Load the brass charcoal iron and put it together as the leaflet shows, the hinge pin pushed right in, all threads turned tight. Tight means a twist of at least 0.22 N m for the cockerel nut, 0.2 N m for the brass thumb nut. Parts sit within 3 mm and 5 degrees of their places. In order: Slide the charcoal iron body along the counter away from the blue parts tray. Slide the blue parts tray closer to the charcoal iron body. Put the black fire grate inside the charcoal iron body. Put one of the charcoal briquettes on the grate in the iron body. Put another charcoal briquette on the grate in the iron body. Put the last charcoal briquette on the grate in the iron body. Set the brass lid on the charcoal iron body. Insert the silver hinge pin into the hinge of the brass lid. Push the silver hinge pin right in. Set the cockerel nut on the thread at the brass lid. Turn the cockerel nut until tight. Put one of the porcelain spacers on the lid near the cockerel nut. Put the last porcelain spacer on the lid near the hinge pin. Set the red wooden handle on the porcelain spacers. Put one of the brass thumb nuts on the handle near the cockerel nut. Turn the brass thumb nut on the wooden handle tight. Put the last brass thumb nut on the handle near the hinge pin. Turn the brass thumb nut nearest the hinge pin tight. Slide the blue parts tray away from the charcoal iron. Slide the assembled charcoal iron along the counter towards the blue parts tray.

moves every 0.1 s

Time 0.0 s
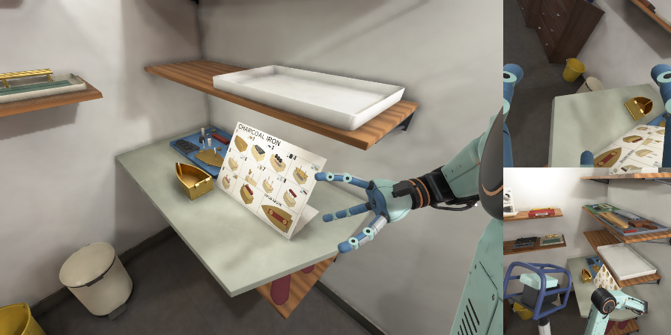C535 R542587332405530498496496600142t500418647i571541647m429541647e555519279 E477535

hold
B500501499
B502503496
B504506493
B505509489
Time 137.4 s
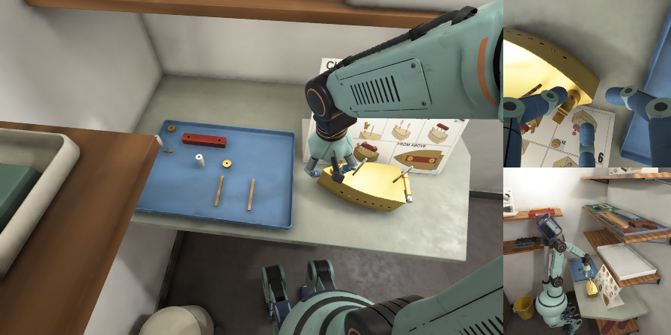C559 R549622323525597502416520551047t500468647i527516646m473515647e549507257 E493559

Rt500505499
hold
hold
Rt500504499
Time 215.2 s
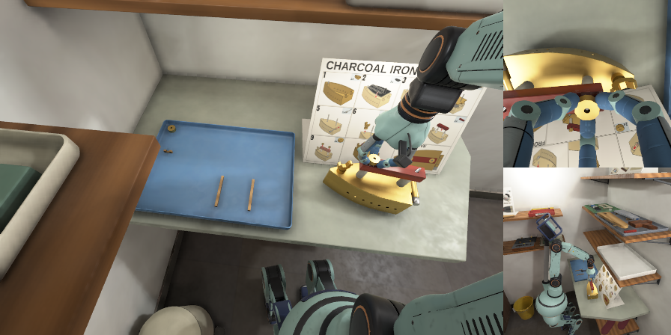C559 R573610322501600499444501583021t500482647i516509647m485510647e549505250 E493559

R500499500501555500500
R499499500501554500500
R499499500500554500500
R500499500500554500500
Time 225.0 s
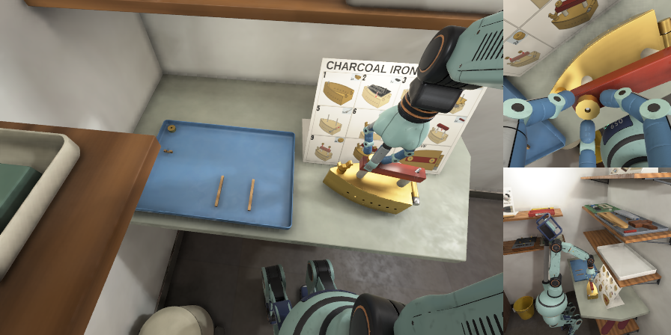C559 R573610322501600499533499406034t500476646i522513646m478513646e549505250 E493559

Rt500499500
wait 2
R500489500t500498500i501500500m499501500
R498479500501498500500
R491481504504490500500
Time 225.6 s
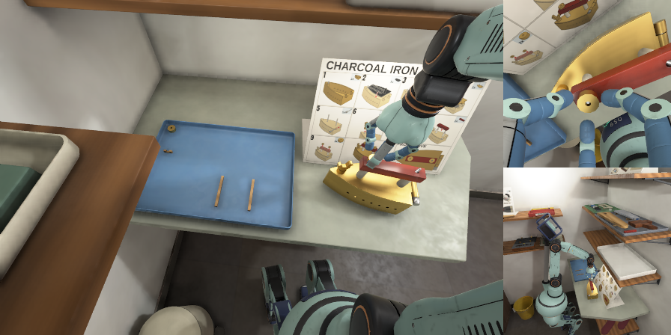C559 R572606322501600499535499406037t500474646i523513646m477513646e548505247 E493559

R482488508507481500500
R472493512509474500500
R464495515511470500500
R458499517512470500500
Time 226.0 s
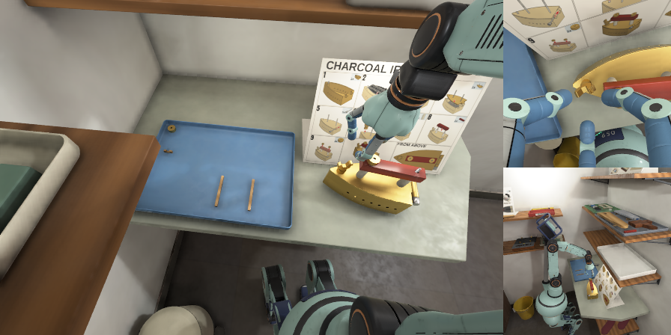C559 R563602326499599510562509422038t500473646i523513646m477514646e548504241 E493559

R455501518513470499500
R453504519514469497500
R450506521515469496500
R448507521514471496500
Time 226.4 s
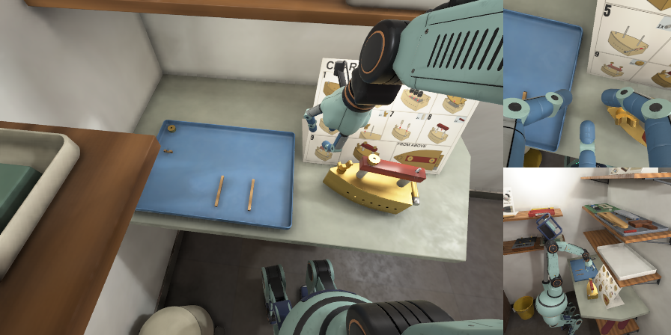C559 R540603336493595530593517466038t500473646i523513646m477514646e551504240 E493559

R446508522513470495500
R446510522511470494500
R445511522510471493500
R445511522510471492500
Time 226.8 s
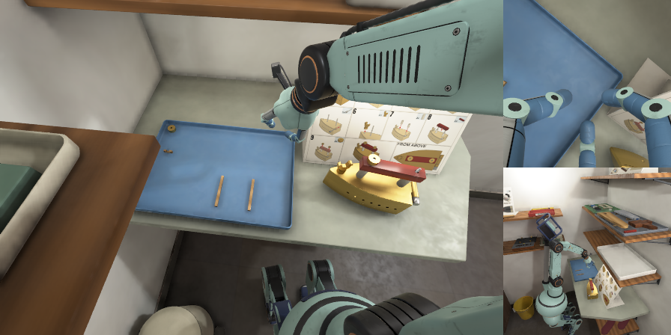C559 R520606345487591540599511507038t500473646i523513646m477514646e551505250 E493559

R444512522509471491500
R445513522507472491500
R444513522507472491500
R445513522507472490500
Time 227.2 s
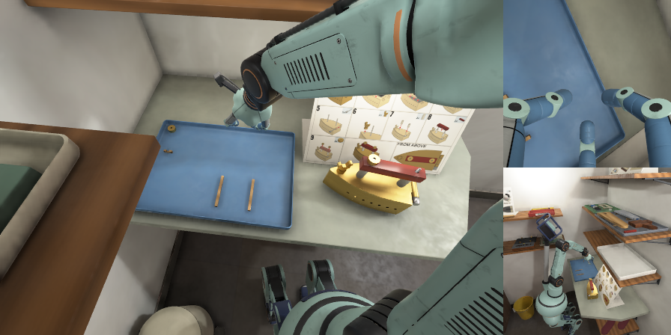C559 R492612356480588544584492553038t500473646i523513646m477514646e542510266 E493559

R445514522506472490500
R445514523506472490500
R446515522506472489500
R446516522506471489500
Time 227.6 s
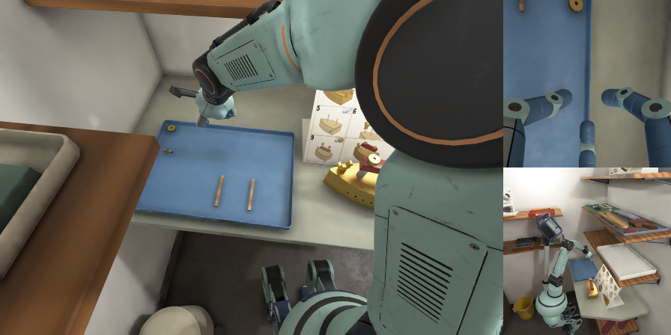C559 R471617364477587543557476579038t500473646i523513646m477514646e529519280 E493559

R446517522506470489500
R447518522507470489500
R450518521507471489500
R453518520507471489500
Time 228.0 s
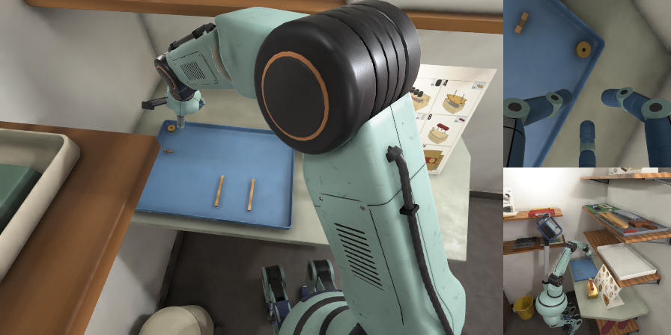C559 R445625375474588539506461592038t500473646i523513646m477514646e514534292 E493559

R458519518507472490500
R468518513506476492500
R478515509504481494500
R487510506503487496500
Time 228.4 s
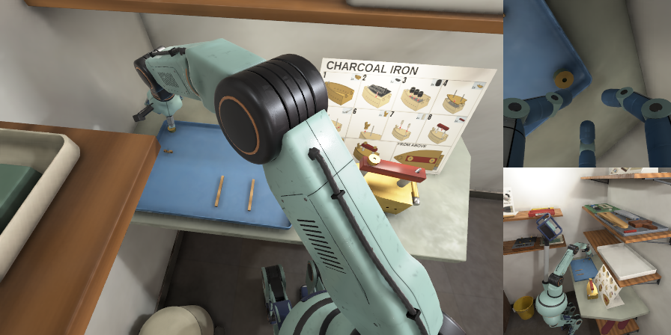C559 R430632381472589536467456584038t500473646i523513646m477514646e504549298 E493559

R493506504502492497500
R497503502
hold
hold
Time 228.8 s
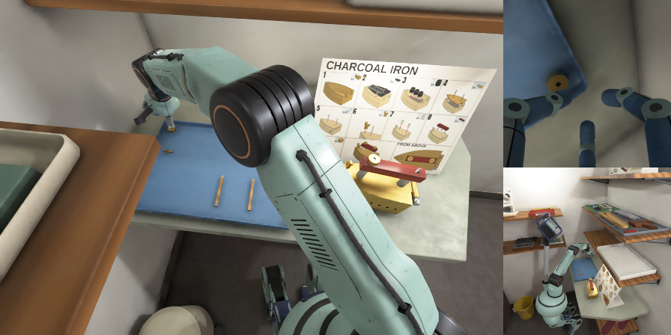C559 R428634382472589535460456580038t500473646i523513646m477514646e502552299 E493559

R500506500
R500512500
R502513499
R503511497
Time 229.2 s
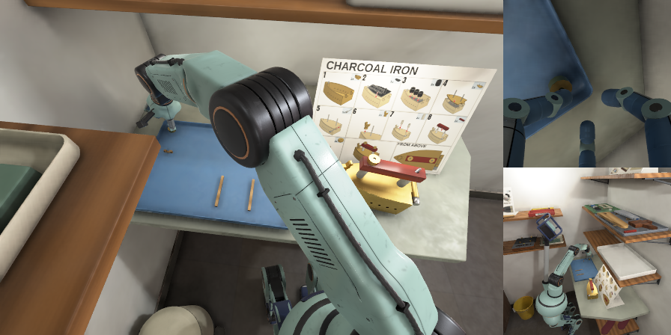C559 R428637381472589535460456580038t500473646i523513646m477514646e502553300 E493559

R507507494
R510503491
R512501489t500498501
R512500489
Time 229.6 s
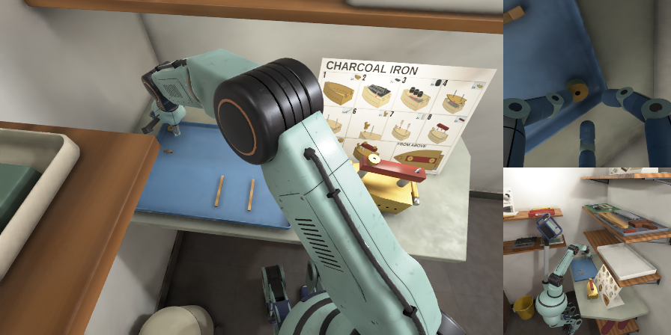C559 R432640378471589535460456580037t500474646i523513646m477514646e504548298 E493559

R512499489
R512500489
R512500489
R511497491
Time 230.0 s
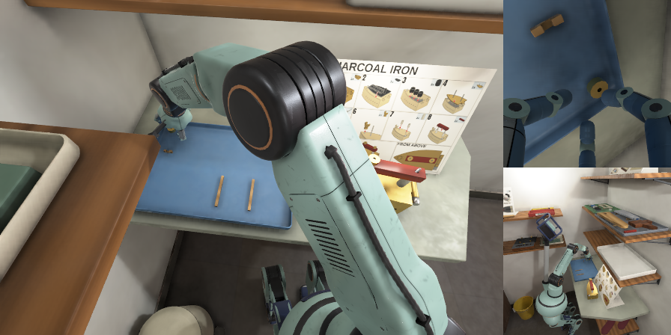C559 R437640374471589535460455580038t500473647i523513646m477514646e508542296 E493559

R507492494
R502487498
R499491500
hold
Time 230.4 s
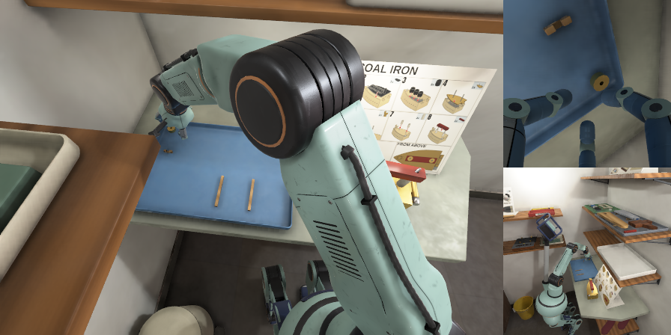C559 R439636372471589535460455580038t500473647i523513646m477514646e510539294 E493559

hold
hold
R494500505
R487500511
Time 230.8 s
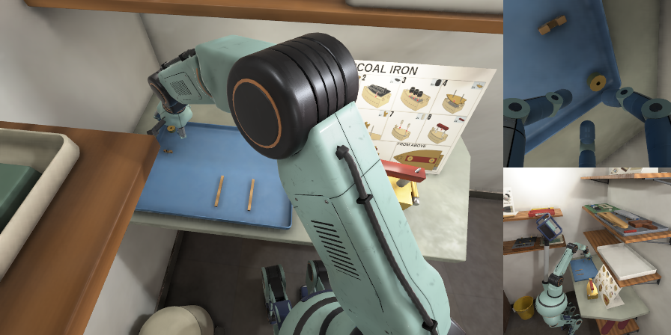C559 R437636373471589535460456580038t500473647i523513646m477514646e509540295 E493559

R483501514
R482502515
R482503515
R484505514
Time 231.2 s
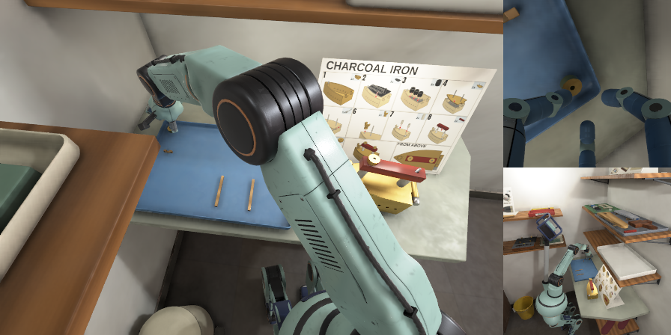C559 R430637379472589535460456580038t500473647i523513646m477514646e504549298 E493559

R491508509
R497510503
R500506500
R500502500
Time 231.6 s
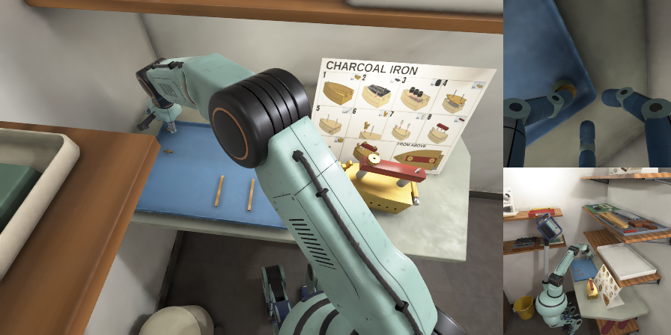C559 R428640381472589535460456580037t500474646i523513646m477514646e502553300 E493559

hold
hold
R504502497t500498501
R508502493
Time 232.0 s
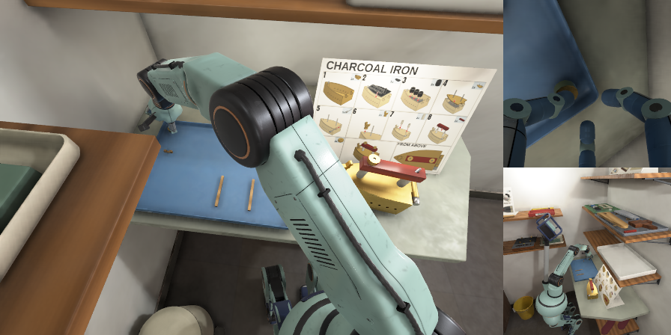C559 R429640380471589535460456580036t500476646i523513646m477514646e502552300 E493559

R511501491t500496501
R511501491t500495502
R510500491
R510499491t500501500
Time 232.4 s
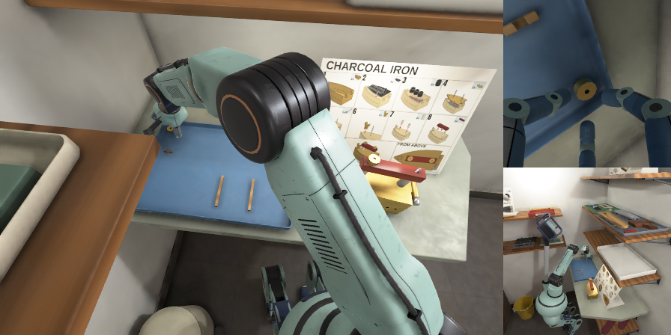C559 R433640376471589535460456580039t500471647i523513646m477514646e505547298 E493559

R510500491
R509500491
R509500491
R509500492
